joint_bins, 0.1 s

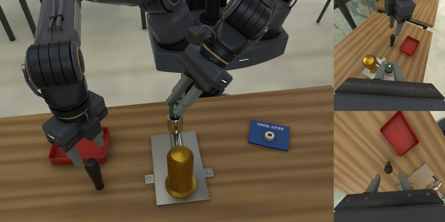R joints 39 48 52 55 -56 90 -46, 571 -422 141, 0 0 -100, -73 68 0, 52. L joints -41 50 -5 75 24 32 127, 519 -231 184, 23 -66 -72, -94 -33 0, 22. Torso joints 456. Camera 973 -305 658, -68 8 -73, 16 99 -4

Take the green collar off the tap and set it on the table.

126 124 127 132 131 128 145 120 127 125 126 128 127 132 130 39 128
